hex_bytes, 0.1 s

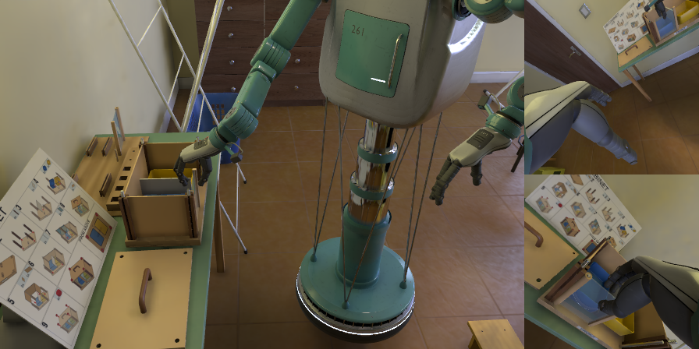R -191 700 978, -16 99 5, -99 -16 0, 26, tips 15 26 124, 24 67 126, 7 67 125. L 404 555 745, 0 100 0, 89 0 45, 96, tips 15 12 123, 21 -106 124, 4 -106 125. Base. Camera 1597, 0 57 82, 100 1 0

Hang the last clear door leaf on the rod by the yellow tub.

7F781D76B800800800BB2800800800800800800800800800800800800800800800000800800800800800800800800800800800800
